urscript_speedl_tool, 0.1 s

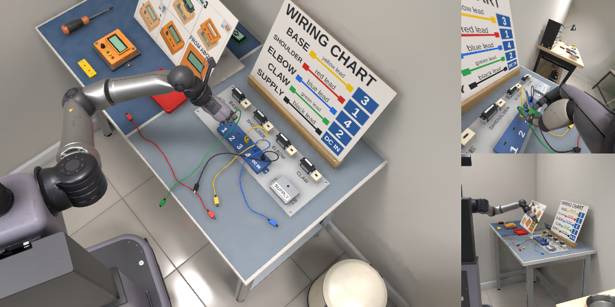R 27 1118 644, 36 88 30, 63 0 -78, 3, tips 12 29 104, 13 51 105, 6 37 56, -8 35 50. Base. Camera 1286, 2 91 42, 100 -2 0

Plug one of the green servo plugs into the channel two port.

speedl(in_tool([0.014, -0.013, -0.207, 0.00, -0.50, 0.07]), a=5)
rq_move(255)
set_thumb([0.004, 0.014, -0.005])
set_index([0.005, -0.014, 0.002])
set_middle([0.000, 0.000, 0.000])
set_ring([0.000, 0.000, 0.000])
set_base([0.000, 0.000, 0.00])
